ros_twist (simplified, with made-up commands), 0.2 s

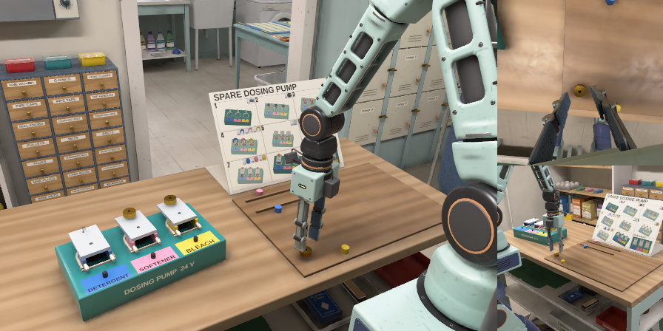R 388 26 61, 0 0 -100, 37 -93 -1, 46. Base. Camera -208 512 635, 78 -43 -46, -47 -88 3

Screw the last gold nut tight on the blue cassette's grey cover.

twist: {linear: {x: 0.000, y: 0.000, z: -0.041}, angular: {x: 0.00, y: 0.00, z: 0.00}}
gripper: {position: 0.046}
cmd_vel: {linear: {x: 0.000, y: 0.000}, angular: {z: 0.00}}
